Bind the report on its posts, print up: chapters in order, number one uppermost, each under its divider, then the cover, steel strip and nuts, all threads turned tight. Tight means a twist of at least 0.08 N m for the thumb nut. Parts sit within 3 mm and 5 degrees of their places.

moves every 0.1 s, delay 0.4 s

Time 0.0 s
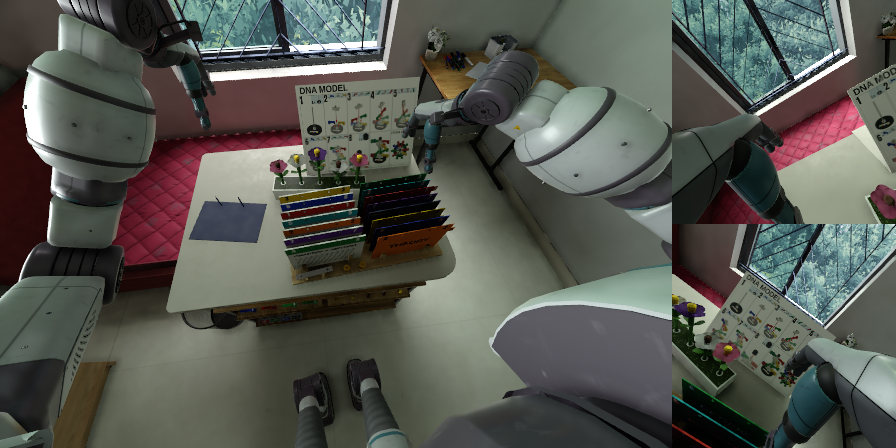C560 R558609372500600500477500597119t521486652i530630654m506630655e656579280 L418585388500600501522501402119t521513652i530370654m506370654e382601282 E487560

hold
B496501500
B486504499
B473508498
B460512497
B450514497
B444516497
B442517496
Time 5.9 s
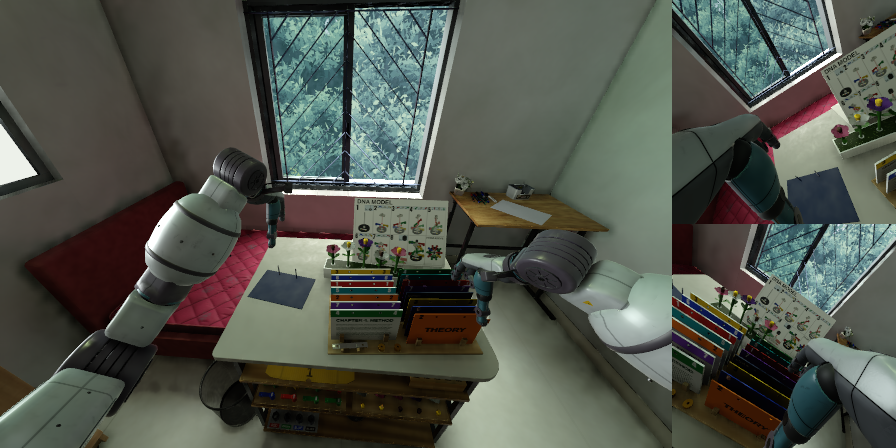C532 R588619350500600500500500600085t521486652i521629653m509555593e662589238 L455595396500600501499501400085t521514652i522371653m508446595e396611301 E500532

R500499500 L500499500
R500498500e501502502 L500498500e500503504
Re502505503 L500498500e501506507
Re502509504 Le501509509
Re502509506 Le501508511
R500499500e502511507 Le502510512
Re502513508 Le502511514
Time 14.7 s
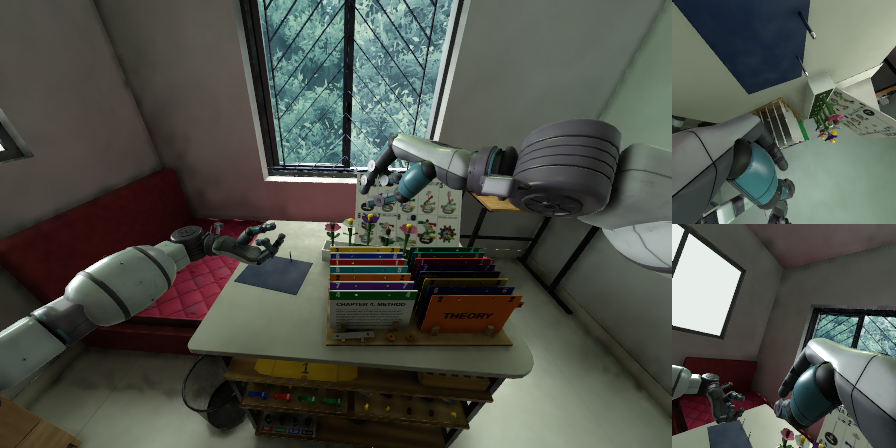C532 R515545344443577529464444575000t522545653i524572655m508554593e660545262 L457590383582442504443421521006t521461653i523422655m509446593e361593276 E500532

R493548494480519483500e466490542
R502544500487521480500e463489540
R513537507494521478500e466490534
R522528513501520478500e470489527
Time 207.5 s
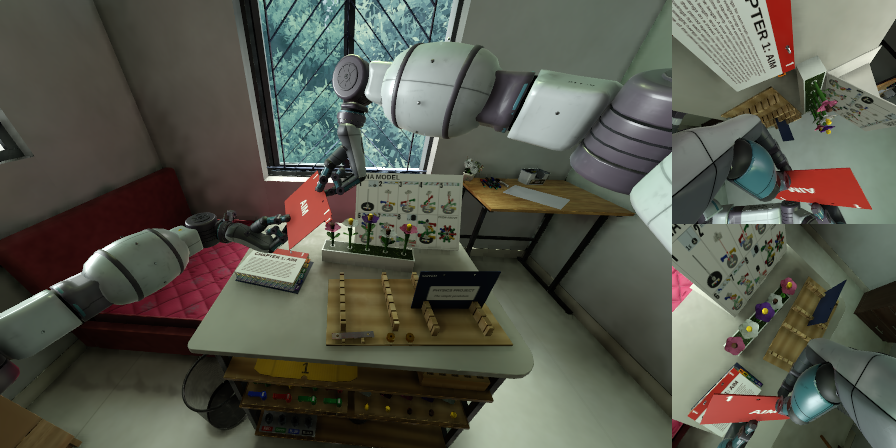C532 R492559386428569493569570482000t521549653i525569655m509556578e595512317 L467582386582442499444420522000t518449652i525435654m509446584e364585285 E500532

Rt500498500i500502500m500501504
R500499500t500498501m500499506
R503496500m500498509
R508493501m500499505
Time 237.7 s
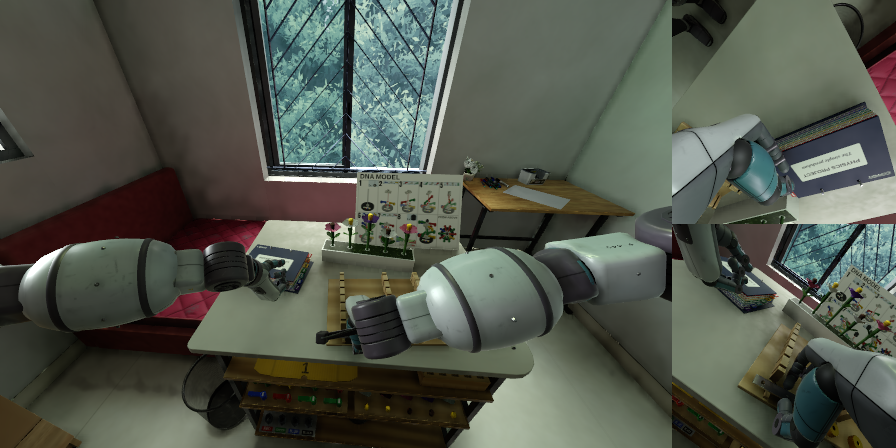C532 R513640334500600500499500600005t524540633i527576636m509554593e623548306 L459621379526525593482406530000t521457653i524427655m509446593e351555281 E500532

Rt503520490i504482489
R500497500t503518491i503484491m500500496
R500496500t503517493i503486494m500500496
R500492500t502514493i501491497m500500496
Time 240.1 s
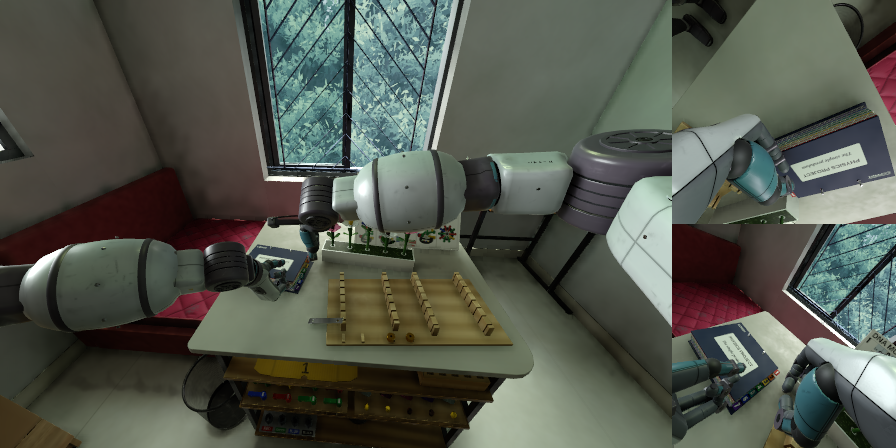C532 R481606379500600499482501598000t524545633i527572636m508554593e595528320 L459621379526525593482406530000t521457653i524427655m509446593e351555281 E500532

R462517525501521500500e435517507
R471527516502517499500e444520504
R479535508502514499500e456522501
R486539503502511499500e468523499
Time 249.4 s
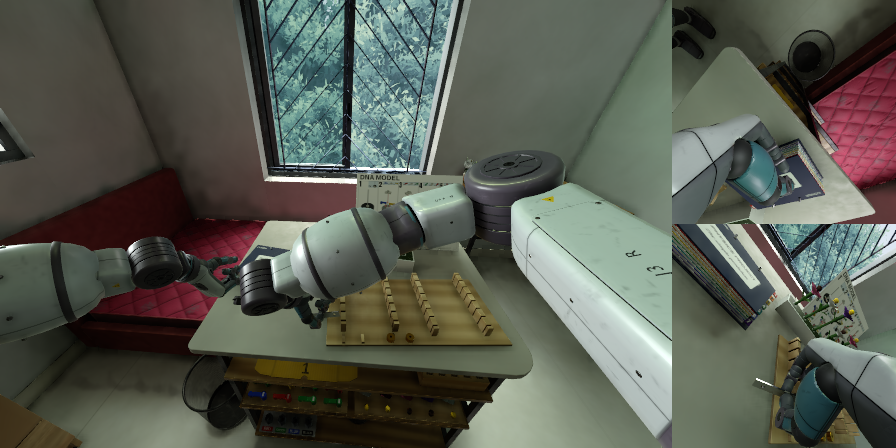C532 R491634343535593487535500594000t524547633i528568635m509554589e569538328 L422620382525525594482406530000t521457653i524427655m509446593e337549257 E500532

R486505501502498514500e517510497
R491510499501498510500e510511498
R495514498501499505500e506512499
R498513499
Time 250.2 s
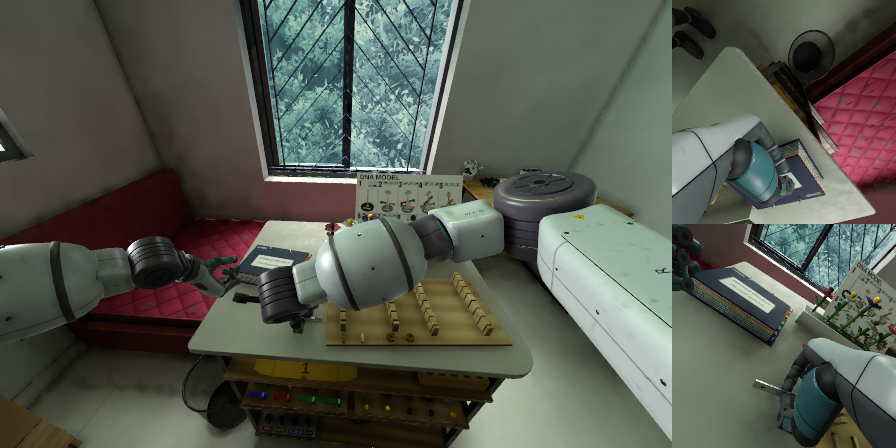C532 R478639343499600493526507596000t524547633i528568636m509554591e581545326 L421620382525524594482406530000t521457653i524427655m509446593e337549257 E500532

R500501500
Ri500501500
Rt500499500
Ri500501500
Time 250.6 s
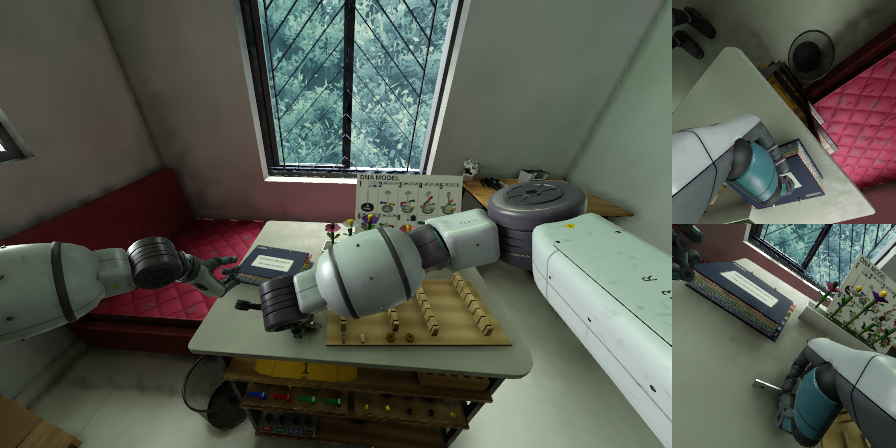C532 R478643343499600493527507596000t524547633i528568636m509554591e580548325 L421620382525525594482406530000t521457653i524427655m509446593e337549257 E500532

Rt500498500i500502500
Rt500498500
Rt500495500i499507500
Rt500492500i498512500m500500501
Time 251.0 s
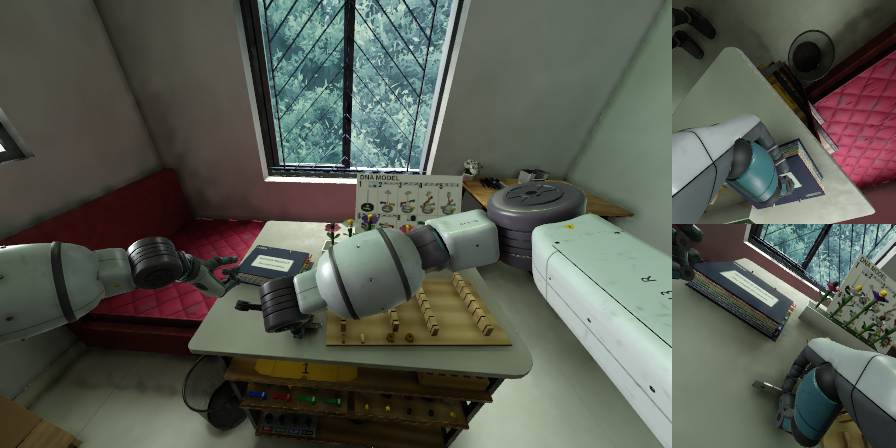C532 R478644343499600493527507596000t524546633i528568635m509554591e580548326 L421620382525525594482406530000t521457653i524427655m509446593e337549257 E500532

Rt500489501i497516500m500500502
Rt500489501i497517500
Rt501490502i498515499
Rt500495500i498511500
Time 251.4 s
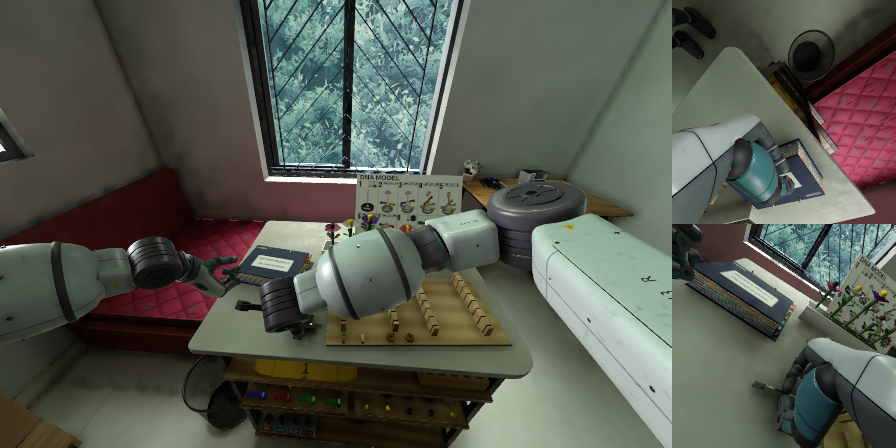C532 R478644343499600493527507596000t524543633i528571635m509554591e580548326 L422620382525525594482406530000t521457653i524427655m509446593e337549257 E500532

hold
Rt500500499i499502501
Ri499500501
Ri499498501
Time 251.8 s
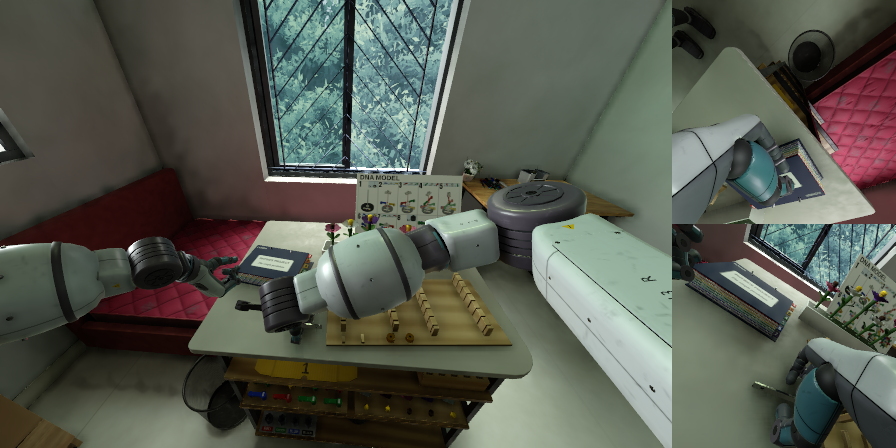C532 R478643343499600494527507596022t524530634i525590634m509554592e580548326 L421620382525524594482406530000t521457653i524427655m509446593e337549257 E500532

Ri500497501
Ri500496501
Ri500496501
Ri500496501
Ri500497501
Ri500497501
hold
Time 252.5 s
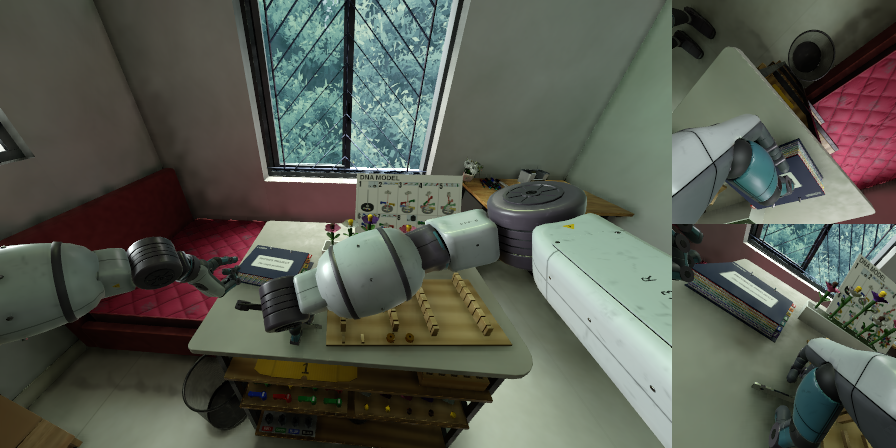C532 R478643343499600494527506596024t524528633i525592635m509554592e580548326 L421620382525525594482406530000t521457653i524427655m509446593e337549257 E500532

hold
hold
hold
hold
hold
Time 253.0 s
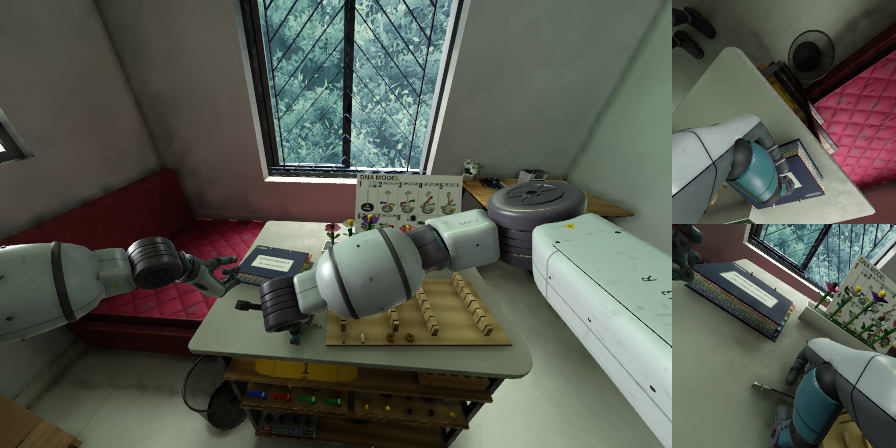C532 R478643343499600494527506596022t524529633i525587635m509554592e580548326 L421620382525525594482406530000t521457653i524427655m509446593e337549257 E500532

hold
Ri499500500
hold
Ri499501500
hold
R500501498500500500500
R499499497502500500500
R499497495504500499500
R499496493505500499500
R498497490i500499500
R497499490
R498500491e494497501
R499500494e495496501
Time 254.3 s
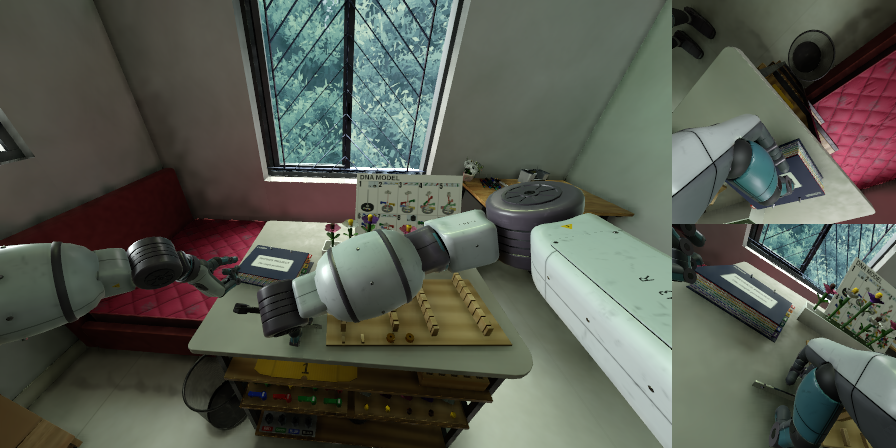C532 R478643342499600497527503596022t524529633i525588635m509554592e579548326 L421620382525525594482406530000t521457653i524427655m509446593e337549257 E500532

R499498498i500501500e498499500
R501497504500500500500
R502496507
R502498507
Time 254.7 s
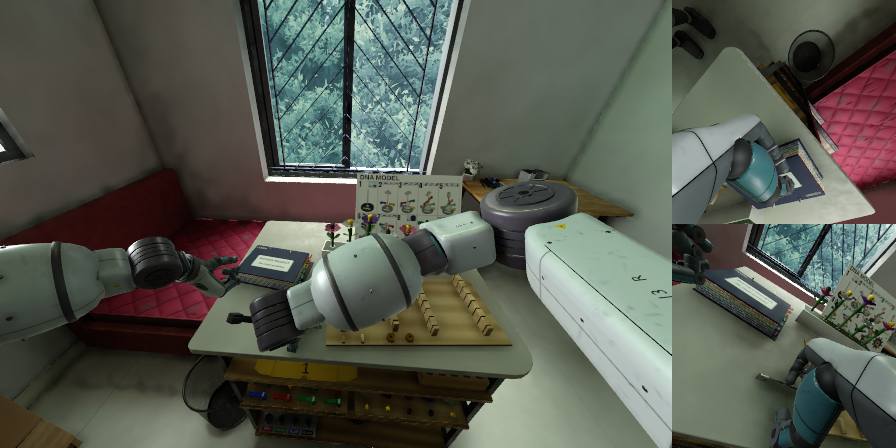C532 R477642338500600500527501596022t524529633i525587635m509554592e577548326 L421620382525525594482406530000t521457653i524427655m509446593e337549257 E500532

R501498505
R500499502
hold
hold
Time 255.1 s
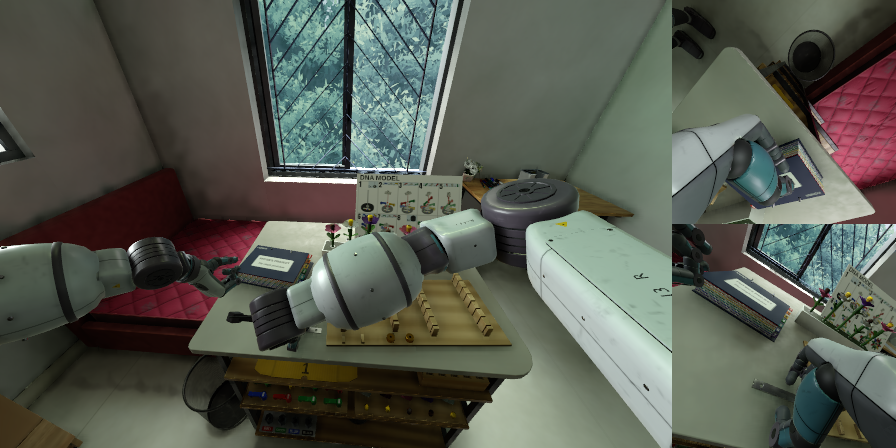C532 R477641339500600500527500596022t524529633i525588635m509554592e578547326 L421620382525525594482406530000t521457653i524427655m509446593e337549257 E500532

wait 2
R500501500502498499500t500504500i500496500
R500503500503495499500t500505500i501495500
R500504501504493500500i501495500
R500504502505493500500
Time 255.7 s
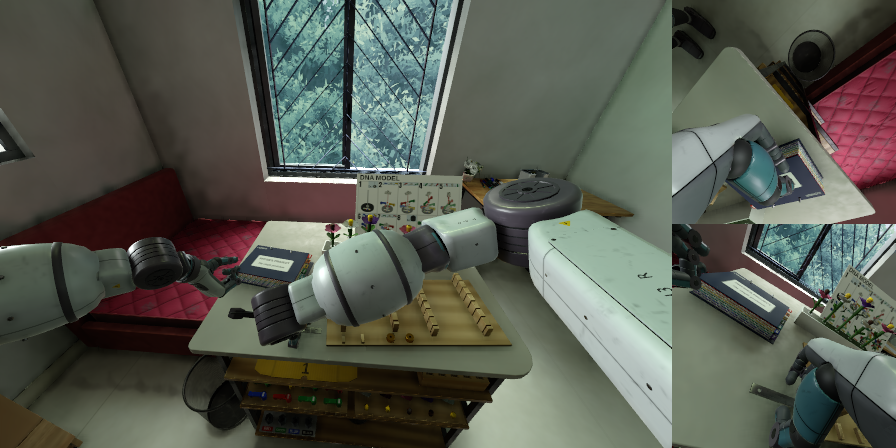C532 R478641340500600500527500596022t524529633i525588635m509554592e579547326 L422620382525525594482406530000t521457653i524427655m509446593e337549257 E500532

R500505501504495499500t500501500
R500506500502497500500t500498500e498500500
R500505500t500499499i500497499m500500499
R500504500t500500499i500499500m499500500
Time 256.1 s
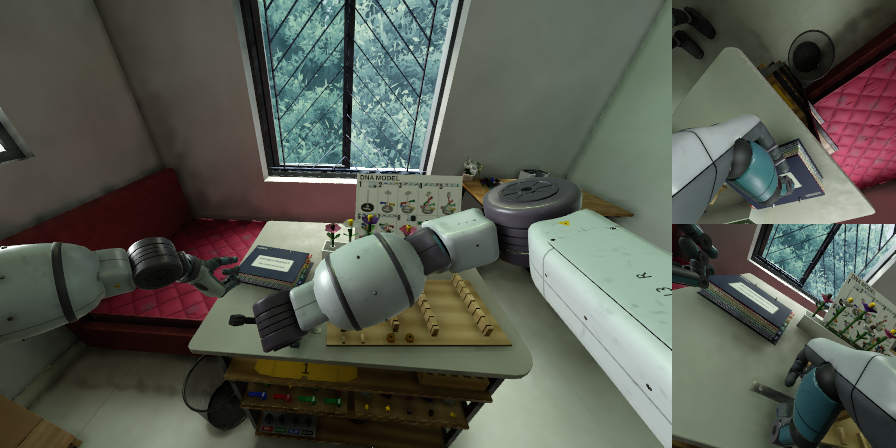C532 R478642341500600504520496598016t524533633i526583635m509554592e579547326 L422620382525525594482406530000t521457653i524427655m509446593e337549257 E500532

hold
Rt500503500i500498499m500500499
Rt500502500i500501500m500500501
hold
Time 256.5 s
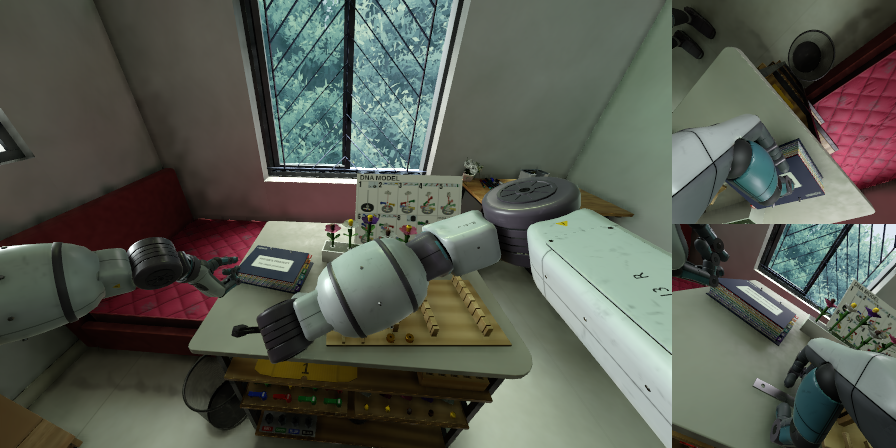C532 R478644341500600508515492599015t524532633i526581635m509554592e579547326 L422620382525524594482406530000t521457653i524427655m509446593e337549257 E500532

Rt500501502
Rt500500502
hold
hold
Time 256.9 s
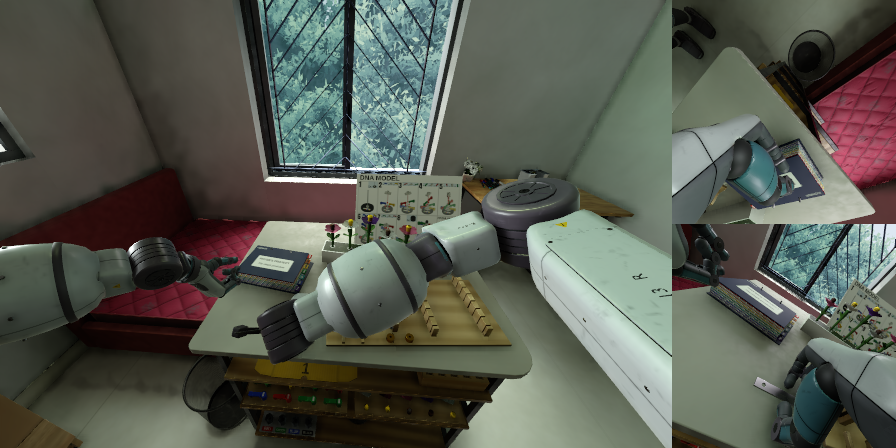C532 R477644341500600507515493599012t524535632i526581635m508554592e579548326 L421620382525525594482406530000t521457653i524427655m509446593e337549257 E500532

R501502501
R502502501t500499501
hold
R502502501
Rt500501501i500499500
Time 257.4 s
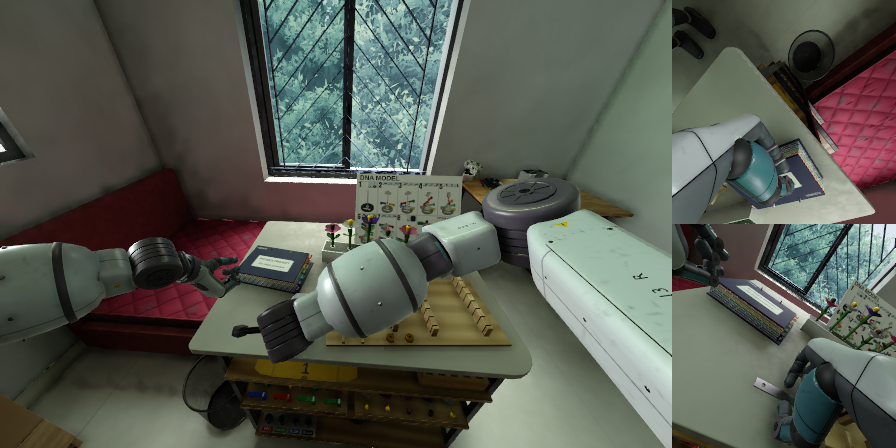C532 R477644341500600507515493599012t524536633i526582635m508554593e579547326 L421620382525524594482406530000t521457653i524427655m509446593e337549257 E500532

Rt499504500i500495500
Rt500508500i501492500
Rt500508500i501495500
Rt500501500i501495500
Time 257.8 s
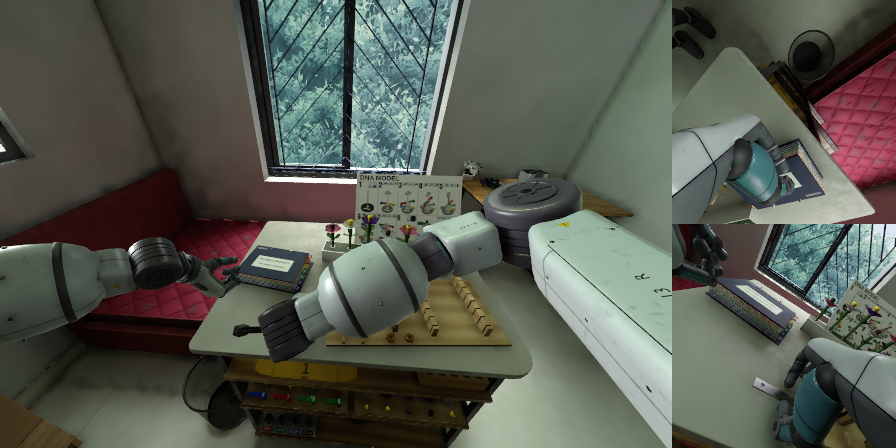C532 R478644341500600507515493599012t525535633i526582635m508554593e579547326 L422620382525524594482406530000t521457653i524427655m509446593e337549257 E500532

Rt500495500i500499500
Rt500497500i500497499m500500498
Rt500503499i500494498m500499496
Rt500505498i501493497
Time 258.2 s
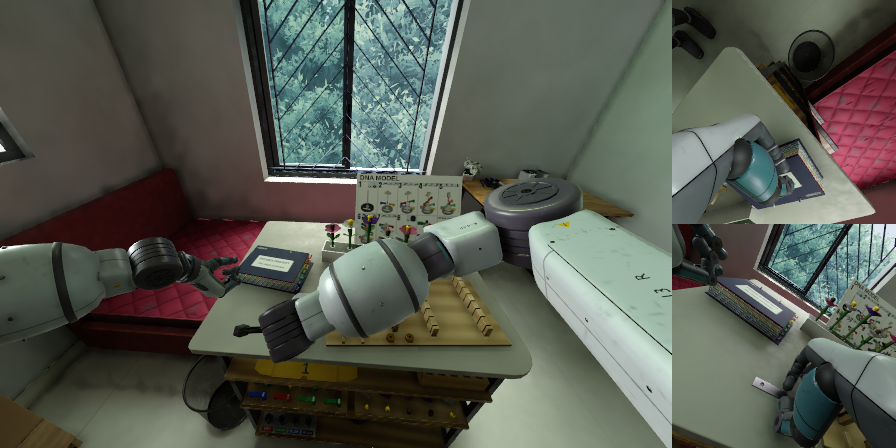C532 R478644341500600507515493599002t524543633i527575635m508554593e579547326 L421620382525525594482406530000t521457653i524427655m509446593e337549257 E500532

R500499500t500505498m500500496
R500497500t500506498i501493497m500500496
R500494500t501506498m500500496
R500491500m500500496
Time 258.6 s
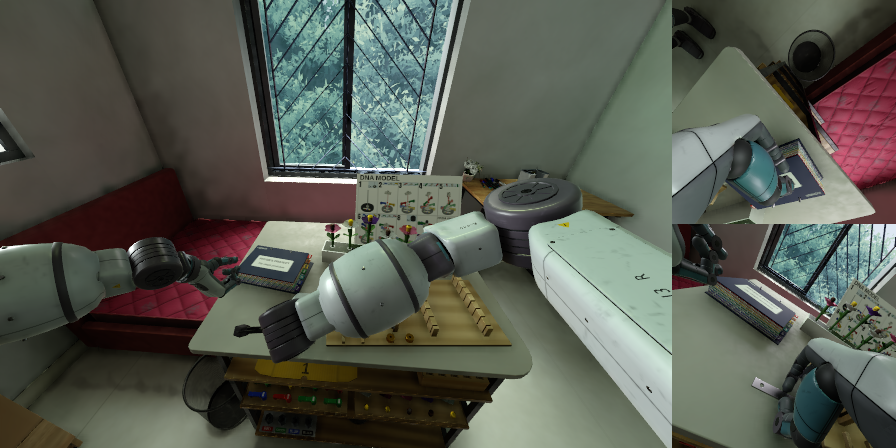C532 R478644341500600507515493599002t524541632i527572635m508554590e579547326 L421620382525525594482406530000t521457653i524427655m509446593e337549257 E500532

R500492500t501507497m500500496 L500500500
R500493499
Rm501500496
R500498500
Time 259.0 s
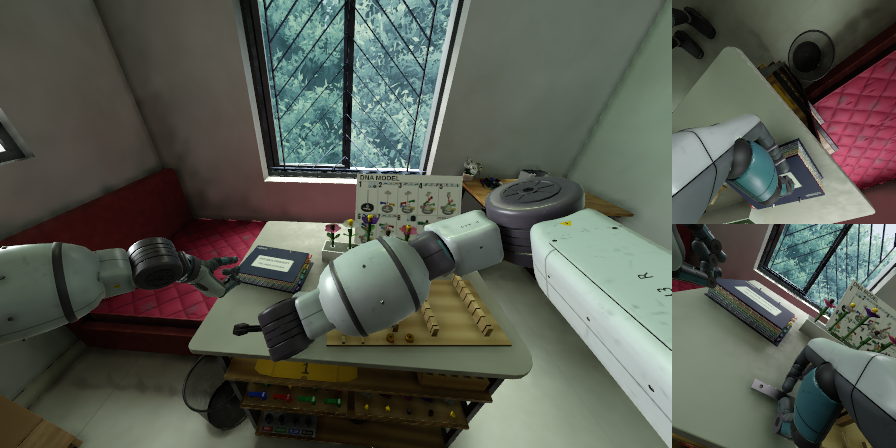C532 R478642341500600508515493599002t524540633i527571635m508554585e580547326 L422620382525525594482406530000t521457653i524427655m509446593e337549257 E500532

Rm500501498e498497500
hold
hold
hold
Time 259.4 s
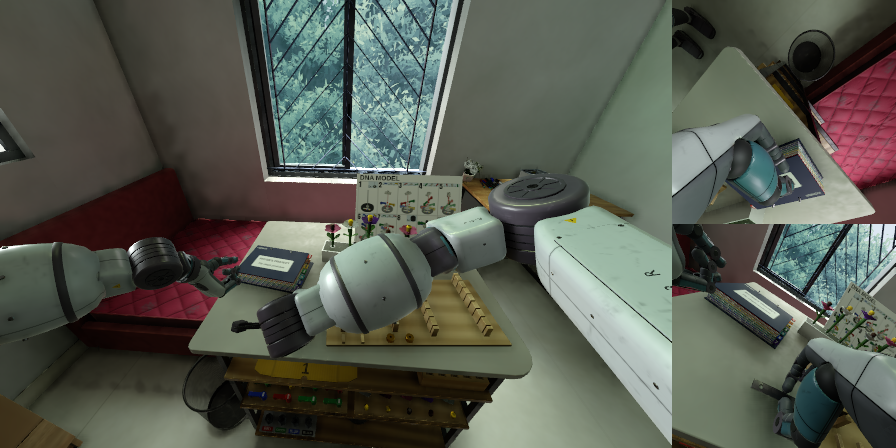C532 R478640341500600507515493599002t524540633i527571635m509554580e580545326 L421620382525524594482406530000t521457653i524427655m509446593e337549257 E500532

hold
R500495500 Le499504499
R500490500
R500482501
R499475504e502483499
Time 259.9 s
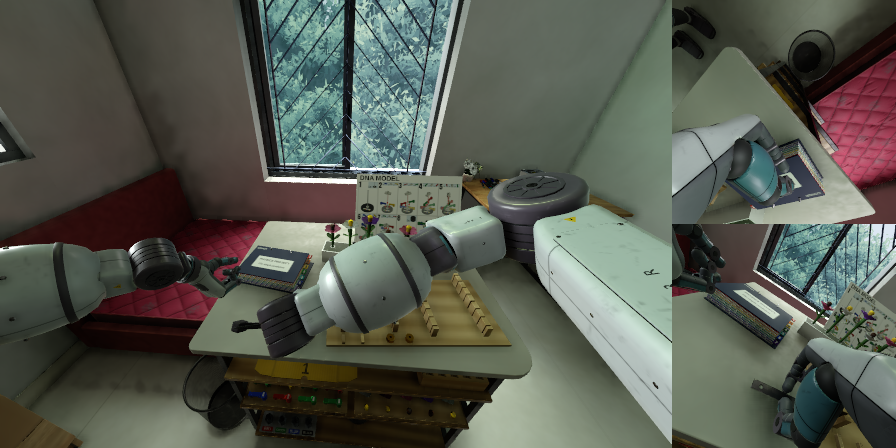C532 R478640341500600508515493599002t524540633i527571635m509555579e580545326 L421621382525525594482406530000t521457653i524427655m509446593e337549257 E500532

R498476511e502482499
R496477521498500500500e503484499
R495479533497499500500e504486498
R494481542497499500500e500490499
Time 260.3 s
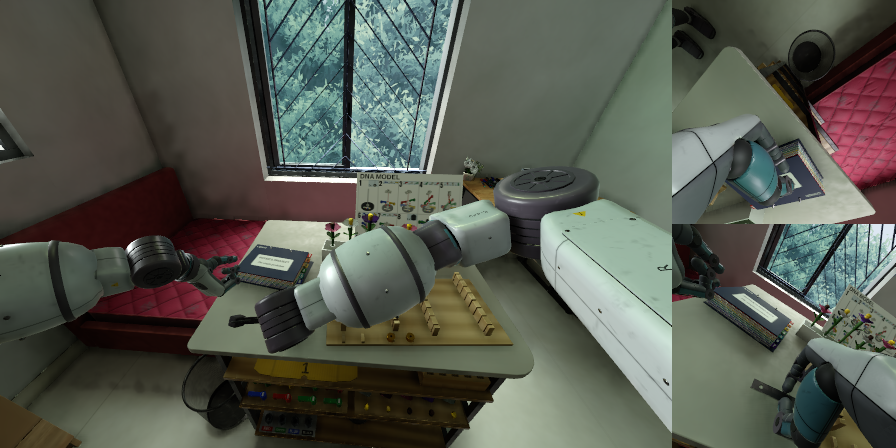C532 R478634341500600508515492599002t524540633i527571635m509555579e581542325 L422619382525524594482406530000t521457653i524427655m509446593e337549257 E500532

R492482547497500500500e497490500
R491486545497500500500e494494501
R486485546498501501500e487493502
R483493543498503500500e477502505
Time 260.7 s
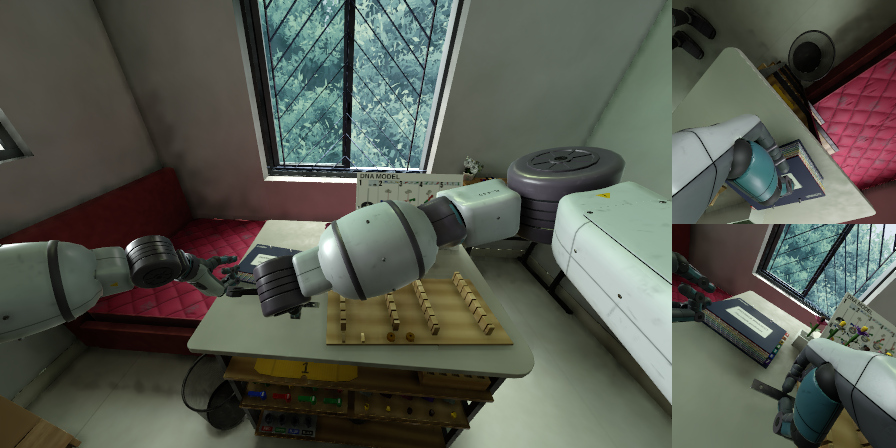C532 R477624350501600505515495599002t524540633i527571635m509555579e582535325 L422619382525525594482406530000t521457653i524427655m509446593e337549257 E500532

R476496542500504500500e469504506
R472500540501505500500e463507506 L500501499
R470499540502506500500e457506505 L506499497
R470501538501506500500e454509504 L514501491
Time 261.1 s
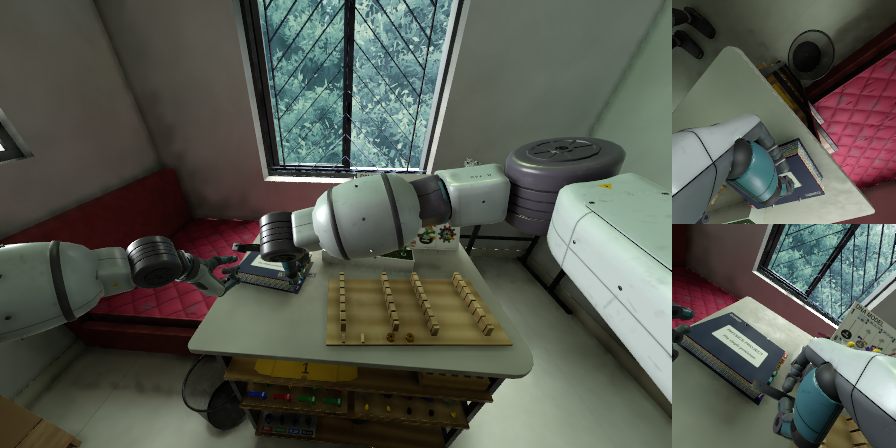C532 R472618370501600500515500599002t524540633i527571635m509555579e579532326 L421620382525525594482406530000t521457653i524427655m509446593e337549257 E500532

R471502537501505500500e455510502 L526501486
R473505534502505500500e457512500 L536502481
R480509526502504500500 L543502481
R487514516e479519499 L545502485
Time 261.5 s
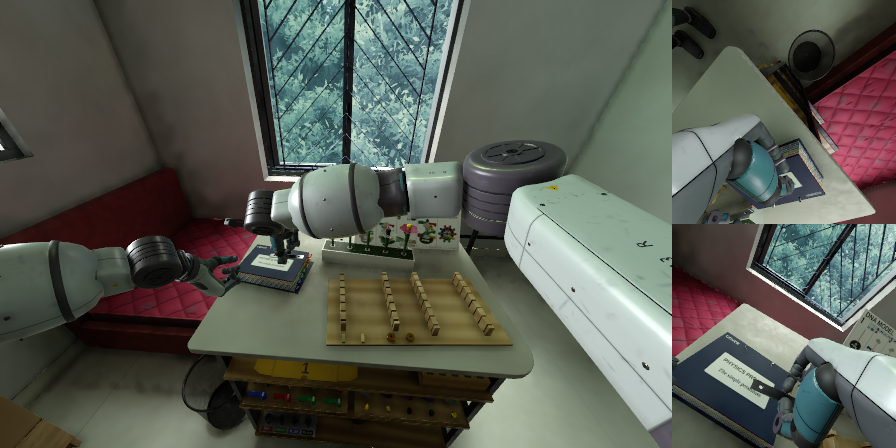C532 R461616388501600499523501597002t524540633i527571635m509555579e563534328 L423619381525525594482406530000t521457653i524427655m509446593e337549257 E500532

R494519508502501500500e489526500 L545502491
R499521502e497524500 L542501498
R501517500e500514500 L533501507
R501510499 L523501514
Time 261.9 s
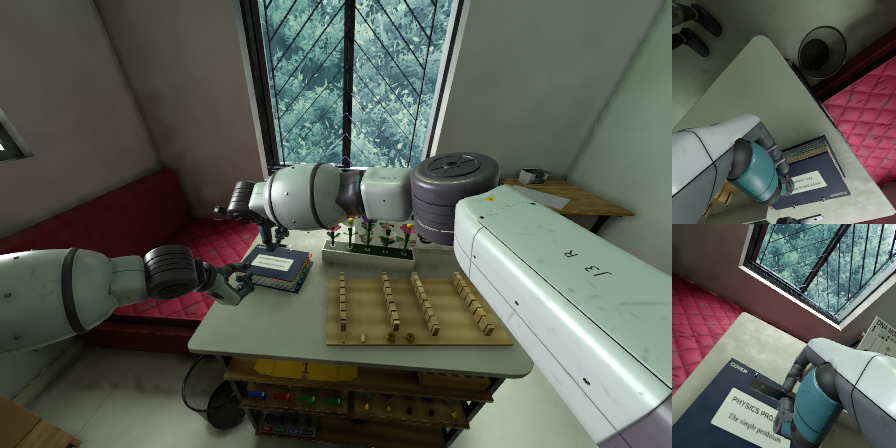C532 R450618402501600499529501596002t524540633i527571635m509555579e545538328 L437620374525524594482406529000t521457653i524427655m509446593e340551262 E500532

R500505499 L514502516
L508502514
L504501510
L503500505
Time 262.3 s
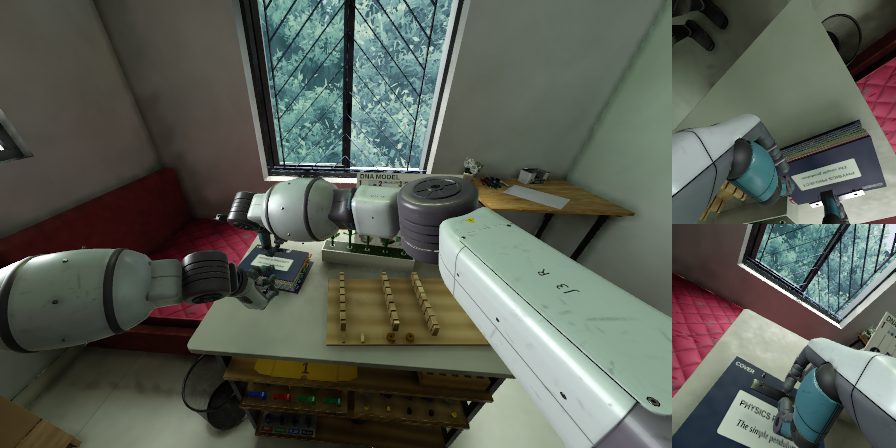C532 R448626404501600500530499595002t524540633i527571635m509555579e542548328 L455621374525524594482406529000t521457653i524427655m509446593e348555276 E500532

hold
hold
hold
hold
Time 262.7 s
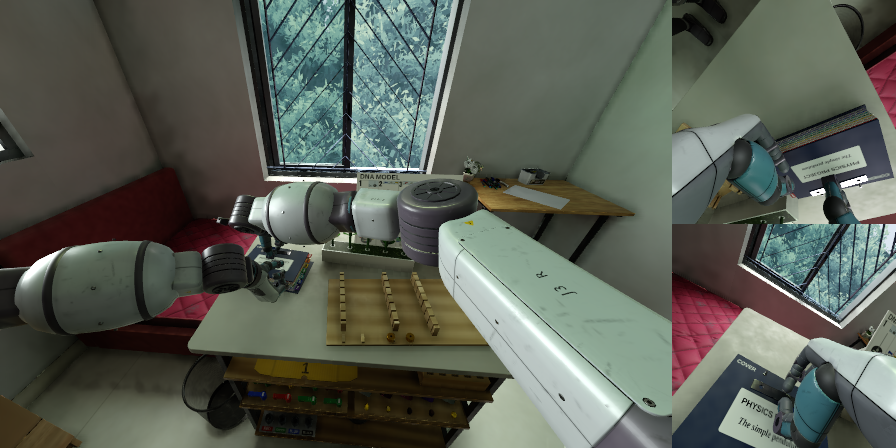C532 R448627404501600501530499595002t524540633i527571635m509555579e542548328 L459621379525525594482406530000t521457653i524427655m509446593e351556280 E500532

hold
L500500501
hold
L500500500
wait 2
R501500505500501501500
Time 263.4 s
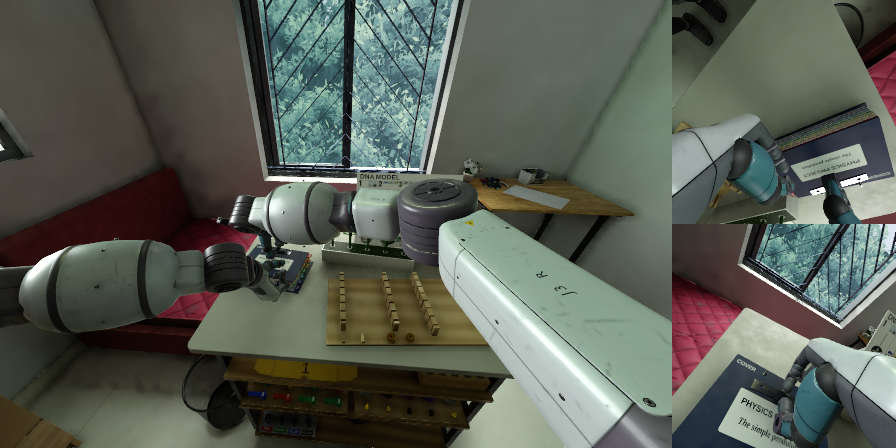C532 R448627404501600501530499595002t524540633i527571635m509555579e542548328 L459621379525525594482406530000t521457653i524427655m509446593e351556280 E500532

R503500510500502502500
R505501515500502502500
R505502517500502503500
R503502514
R502503509e500508499
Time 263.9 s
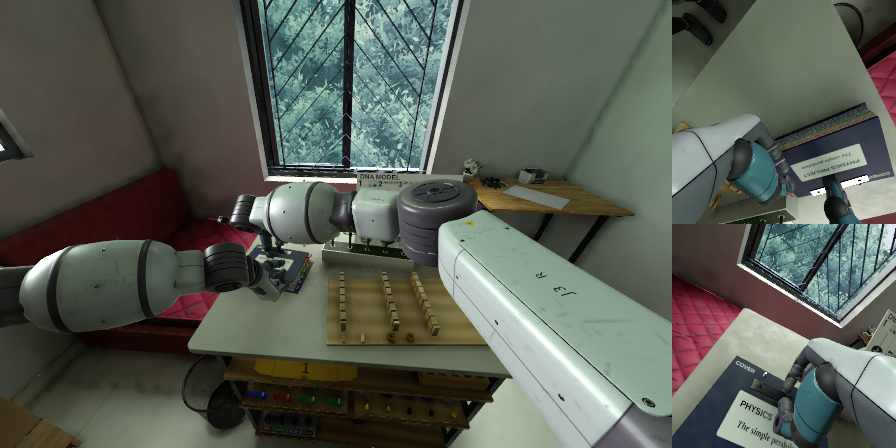C532 R449627406500600501531499595002t524540633i527571635m509555579e542548328 L459621379525524594482406530000t521457653i524427655m509446593e351556281 E500532

R501504504e501511499 Le500496501
R501506501e502511499
R500506499
R500506499
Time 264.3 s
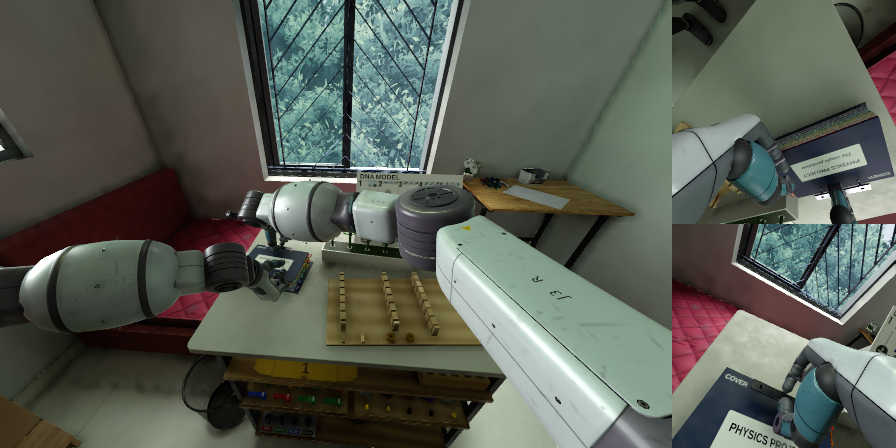C532 R450627412497600500533501594002t524540633i527571635m509555579e541550328 L459621379525525594482406530000t521457653i524427655m509446593e351556280 E500532

R500504500t502508496i501494498m500501499
hold
hold
hold
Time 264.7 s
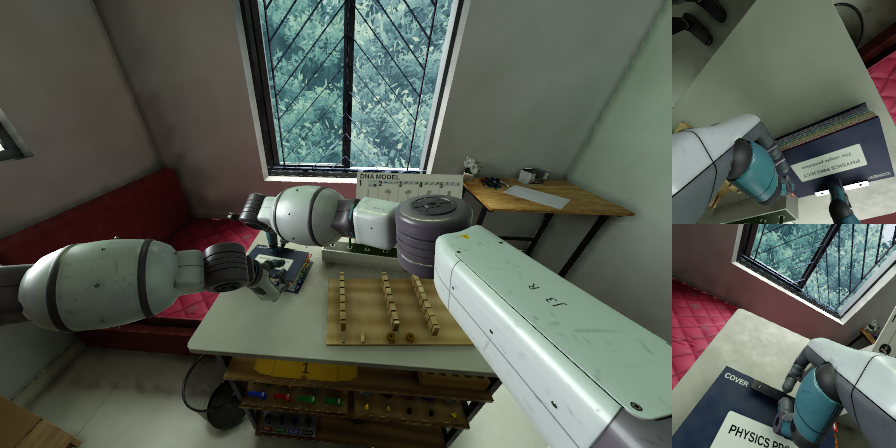C532 R450630413497600501533500594002t524540633i527571635m509555579e541555328 L459621379525525594482406530000t521457653i524427655m509446593e351555281 E500532

hold
hold
hold
Rt501504499i501497499
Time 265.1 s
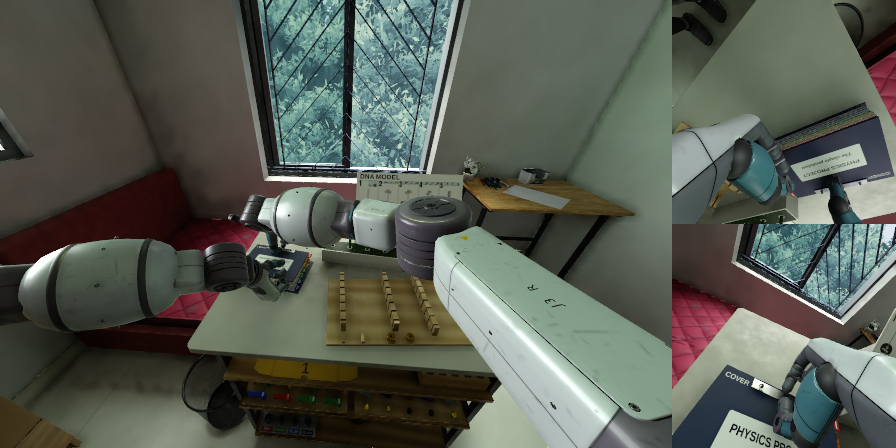C532 R450630413497600501533500594003t524541633i527571636m509556578e541555328 L459621379525525594482406530000t521457653i524427655m509446593e351555281 E500532

Rt501500500i500499500
Rt500499500i500501500
hold
Rt500498500i500502500
Rt500496500i499507499m500499506
Rm500498509
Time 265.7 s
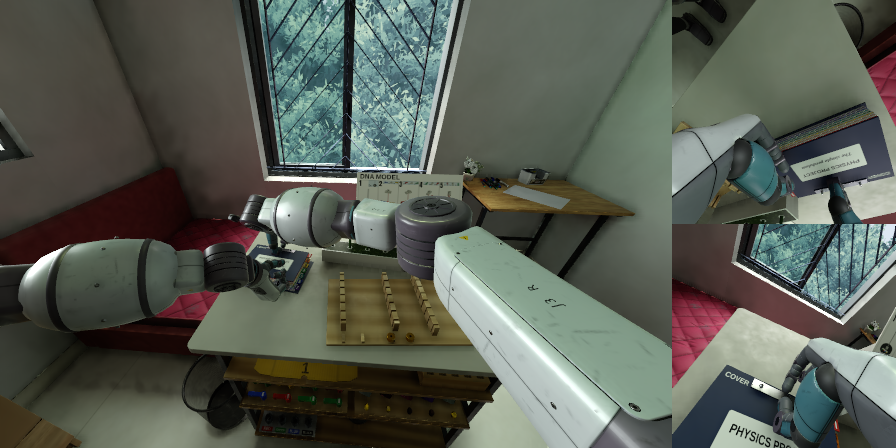C532 R450630413497600501533500594003t525541633i527571636m509556578e541555328 L459621379525525594482406530000t521457653i524427655m509446593e351555281 E500532

Rt499499500m500499510
Rm500500507
Rm500500505
R500499500m500500503
